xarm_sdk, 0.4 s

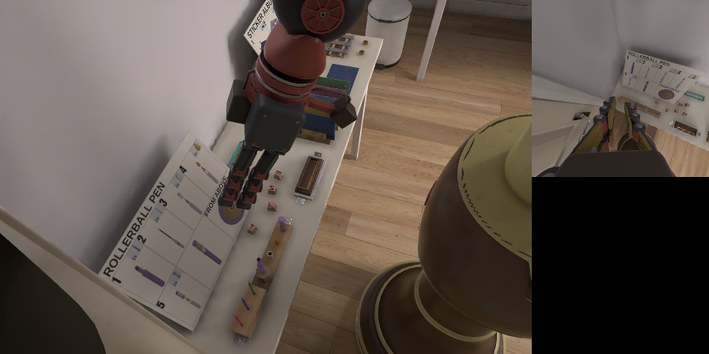R 413 366 556, 26 35 -90, 62 -78 -12, 16. Camera 180 545 997, 39 -40 -83, -82 -56 -11
arm.set_servo_cartesian([413.2, 365.6, 556.0, -172.4, -24.9, 35.3])
arm.set_gripper_position(103)

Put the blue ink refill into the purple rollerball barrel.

arm.set_servo_cartesian([414.9, 404.4, 569.2, -179.9, -28.8, 46.2])
